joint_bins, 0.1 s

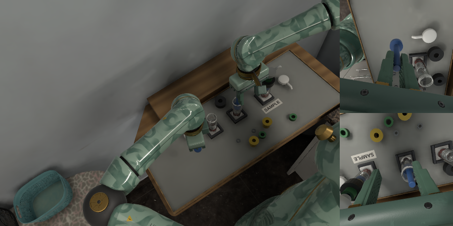R joints 113 22 -114 96 139 -89 95, 441 -82 180, -14 1 -99, 4 100 1, 53. L joints 103 40 -99 116 125 -102 -3, 409 151 179, 0 1 -100, 94 -34 -1, 11. Torso joints 377. Base. Camera 112 248 978, 48 -9 -87, -50 -84 -19

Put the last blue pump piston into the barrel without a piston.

127 135 123 146 111 140 141 123 132 115 129 115 135 126 128 18 128 128 128 128
